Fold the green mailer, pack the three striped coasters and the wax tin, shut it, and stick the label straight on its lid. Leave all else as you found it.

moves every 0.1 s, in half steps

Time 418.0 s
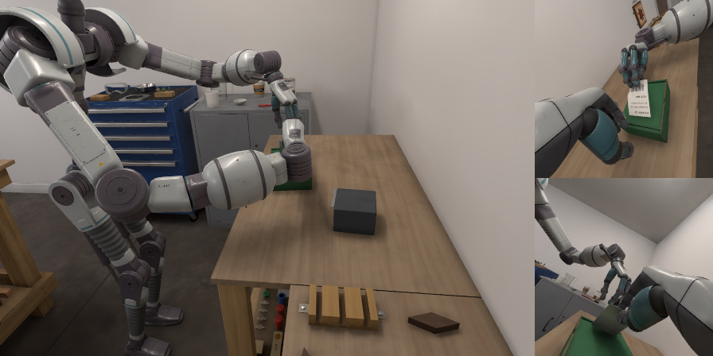C527 R510602520501557582510418557000t522550653i530566654m505567654e406596426 L507601560499600500438499578030t521467653i530417654m506417655e421566667

R500536477
R500538477
R499540480
R500538484
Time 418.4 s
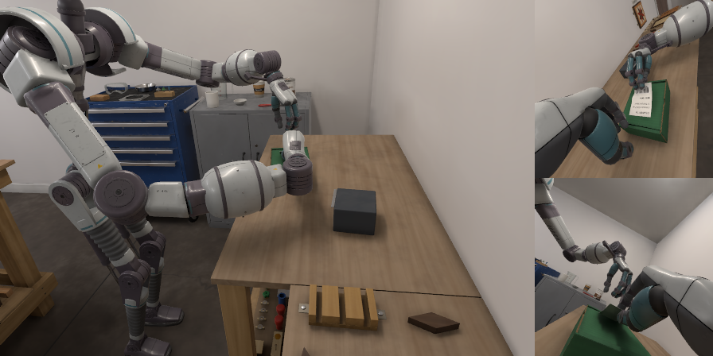C527 R510611515501557582510418557000t522550653i530566654m505567654e404597426 L507601560499600500438499578030t521467653i530417654m506417655e421566667

R501524492
R500508497
hold
Rt501508497i499494498
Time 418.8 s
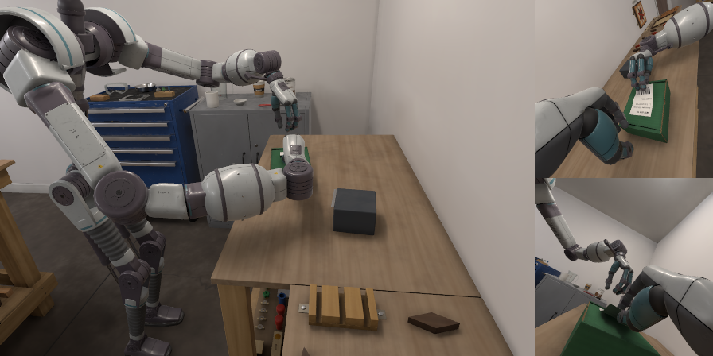C527 R510613515501557582510418557000t522550653i530566654m505567654e404598426 L507600560499600500438499578030t521467653i530417654m506417655e421565667

L501504492503500500500
L502514458511500507500
L501526420520500515500
L502536403522500518500
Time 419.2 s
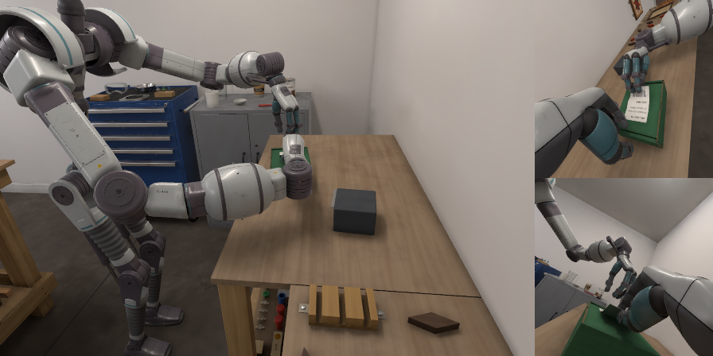C527 R509613515501557582510418557000t522550653i529566654m505567654e404598426 L506603553494600507438491578030t521467653i530417654m506417655e428567659

L503542411520500515500
L500546442512500508500
L498544471505500503500e512510470
L498530494
